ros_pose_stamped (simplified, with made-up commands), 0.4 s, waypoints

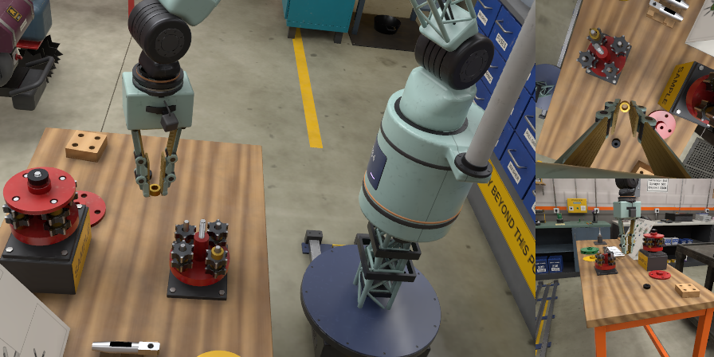R 712 351 150, 2 -1 -100, 97 26 1, 23. Camera 615 1255 924, -11 -77 -63, -99 4 13
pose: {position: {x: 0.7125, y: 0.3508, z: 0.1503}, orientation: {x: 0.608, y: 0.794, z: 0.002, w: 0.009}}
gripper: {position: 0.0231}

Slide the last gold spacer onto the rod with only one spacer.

pose: {position: {x: 0.6492, y: 0.4087, z: 0.1598}, orientation: {x: 0.608, y: 0.794, z: 0.000, w: 0.000}}
gripper: {position: 0.0005}
